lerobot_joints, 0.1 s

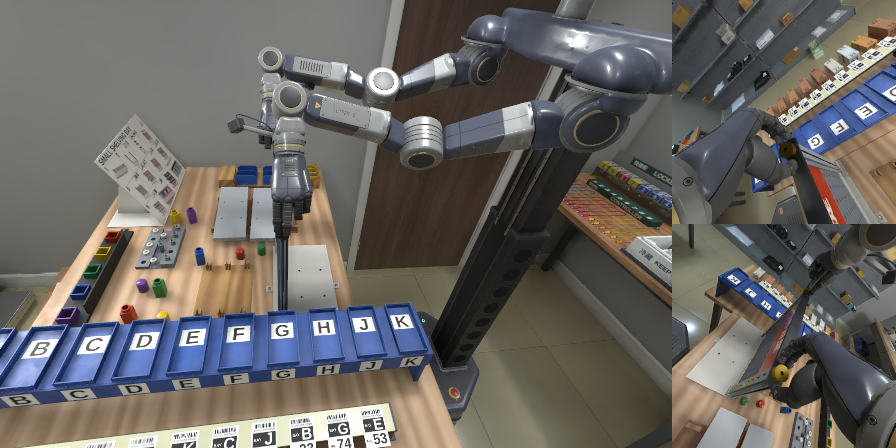R joints -6 78 52 24 -14 -100 -98, 648 -129 1189, 0 0 -100, 0 100 0, 32, tips 15 23 124, 24 71 125, 6 70 125, -10 40 66, -22 39 60. L joints -23 71 34 35 -70 -101 87, 645 190 1191, 0 0 -100, 0 -100 0, 31, tips 15 -24 124, 24 -70 126, 7 -70 125, -10 -40 66, -21 -39 60. Torso joints 821. Base. Camera 657 729 1610, -18 -77 -61, -98 15 10
{"right_j1.pos": -6.5, "right_j2.pos": 78.3, "right_j3.pos": 51.6, "right_j4.pos": 24.2, "right_j5.pos": -13.8, "right_j6.pos": -100.1, "right_j7.pos": -98.0, "right_grip.pos": 33, "right_thumb_x.pos": 14.7, "right_thumb_y.pos": 23.5, "right_thumb_z.pos": 124.3, "right_index_x.pos": 23.8, "right_index_y.pos": 70.6, "right_index_z.pos": 125.2, "right_middle_x.pos": 6.4, "right_middle_y.pos": 70.4, "right_middle_z.pos": 125.5, "right_ring_x.pos": -9.8, "right_ring_y.pos": 40.1, "right_ring_z.pos": 65.8, "right_little_x.pos": -21.6, "right_little_y.pos": 39.1, "right_little_z.pos": 59.7, "left_j1.pos": -23.3, "left_j2.pos": 71.2, "left_j3.pos": 33.7, "left_j4.pos": 34.7, "left_j5.pos": -70.0, "left_j6.pos": -100.8, "left_j7.pos": 87.3, "left_grip.pos": 33, "left_thumb_x.pos": 15.2, "left_thumb_y.pos": -23.8, "left_thumb_z.pos": 124.1, "left_index_x.pos": 23.5, "left_index_y.pos": -70.4, "left_index_z.pos": 125.7, "left_middle_x.pos": 6.5, "left_middle_y.pos": -70.1, "left_middle_z.pos": 125.3, "left_ring_x.pos": -9.9, "left_ring_y.pos": -40.4, "left_ring_z.pos": 65.9, "left_little_x.pos": -21.5, "left_little_y.pos": -38.7, "left_little_z.pos": 60.1, "t1.pos": 821.1, "forward.pos": 0.0, "left.pos": 0.0, "turn_left.pos": 0.0}

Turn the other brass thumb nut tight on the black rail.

{"right_j1.pos": -6.7, "right_j2.pos": 78.0, "right_j3.pos": 51.7, "right_j4.pos": 24.7, "right_j5.pos": -13.7, "right_j6.pos": -100.3, "right_j7.pos": -98.1, "right_grip.pos": 33, "right_thumb_x.pos": 14.9, "right_thumb_y.pos": 23.6, "right_thumb_z.pos": 124.4, "right_index_x.pos": 23.7, "right_index_y.pos": 70.1, "right_index_z.pos": 125.2, "right_middle_x.pos": 6.4, "right_middle_y.pos": 70.3, "right_middle_z.pos": 125.4, "right_ring_x.pos": -9.8, "right_ring_y.pos": 40.2, "right_ring_z.pos": 65.5, "right_little_x.pos": -21.4, "right_little_y.pos": 39.1, "right_little_z.pos": 59.8, "left_j1.pos": -23.2, "left_j2.pos": 71.3, "left_j3.pos": 33.7, "left_j4.pos": 34.6, "left_j5.pos": -69.9, "left_j6.pos": -101.0, "left_j7.pos": 87.4, "left_grip.pos": 33, "left_thumb_x.pos": 15.5, "left_thumb_y.pos": -24.5, "left_thumb_z.pos": 124.3, "left_index_x.pos": 23.5, "left_index_y.pos": -70.3, "left_index_z.pos": 125.8, "left_middle_x.pos": 6.5, "left_middle_y.pos": -70.2, "left_middle_z.pos": 125.3, "left_ring_x.pos": -10.0, "left_ring_y.pos": -40.4, "left_ring_z.pos": 66.0, "left_little_x.pos": -21.3, "left_little_y.pos": -38.6, "left_little_z.pos": 60.1, "t1.pos": 821.0, "forward.pos": 0.0, "left.pos": 0.0, "turn_left.pos": 0.0}
